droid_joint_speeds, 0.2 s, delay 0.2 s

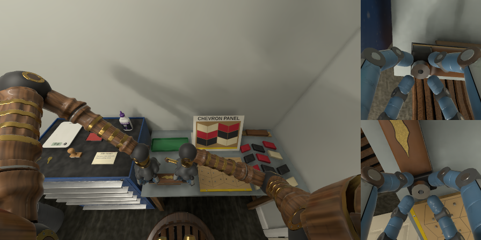R joints 53 39 -109 131 39 -111 142, 393 -52 94, 0 0 -100, 43 -91 0, 38, tips 0 -29 179, 29 0 179, 0 29 179, -29 0 179. L joints 31 100 -139 135 58 -50 -111, 402 158 94, -1 0 -100, 74 -67 0, 39, tips 0 30 179, 29 0 179, 0 -29 179, -29 0 179. Torso joints 442. Base. Camera 116 -4 886, 68 -4 -73, -6 -100 0

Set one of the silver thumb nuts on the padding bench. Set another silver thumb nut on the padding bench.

[-0.02, 0.03, -0.01, -0.01, 0.02, 0.03, 0.05, 0.82, 0.000, 0.018, -0.002, -0.015, 0.000, 0.000, 0.000, -0.013, 0.000, 0.016, -0.002, 0.000, 0.00, 0.00, 0.00, 0.00, 0.00, 0.00, 0.00, 0.82, 0.000, -0.015, 0.000, -0.012, 0.000, 0.000, 0.000, 0.012, 0.000, 0.013, 0.000, 0.000, 0.002, 0.000, 0.000, 0.00]
